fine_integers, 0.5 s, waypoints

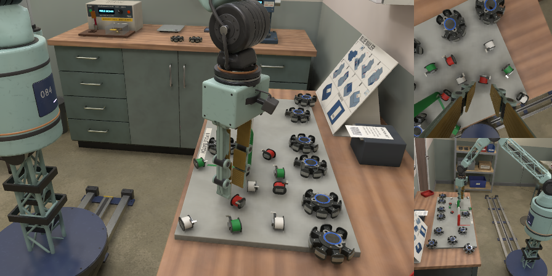R 784 -398 924, 0 0 -100, -54 -84 0, 43. Base. Camera 807 -1071 1384, -10 88 -46, 99 12 1
78361,-39763,92360,-30121,8802,12,4342,0,0,0

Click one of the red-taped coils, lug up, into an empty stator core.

78342,-39497,89103,-30005,9247,0,4341,-3,20,0
